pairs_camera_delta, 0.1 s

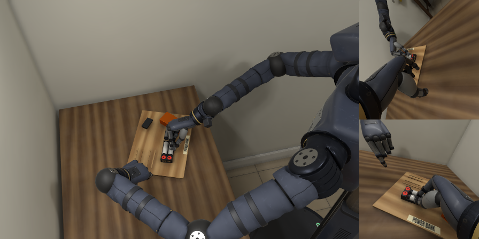R -29 104 1396, -25 87 41, -97 -23 -11, 0, tips 15 38 125, 18 48 124, 6 44 70, -10 40 63, -21 39 57. L -143 221 1258, -15 44 89, -79 49 -37, 41, tips 15 -8 125, 15 -85 125, 6 -44 74, -10 -40 66, -22 -39 60. Base. Camera 1192, -1 -63 -78

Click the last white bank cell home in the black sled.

R: position x=-2 y=-12 z=-12 rotation rx=-0.8 ry=+1.7 rz=-1.4 thumb thumb_x=+0 thumb_y=+8 thumb_z=-3 index index_x=-1 index_y=-2 index_z=+0 middle middle_x=+0 middle_y=+0 middle_z=+1 ring ring_x=+0 ring_y=+0 ring_z=+1 little little_x=+0 little_y=+0 little_z=+1 | L: position x=+0 y=+0 z=+0 grip=-1 thumb thumb_x=+0 thumb_y=+0 thumb_z=+0 index index_x=+0 index_y=+0 index_z=+0 middle middle_x=+0 middle_y=+0 middle_z=+0 ring ring_x=+0 ring_y=+0 ring_z=+0 little little_x=+0 little_y=+0 little_z=+0 | base forward=+0 left=+0 turn_left=+0.0
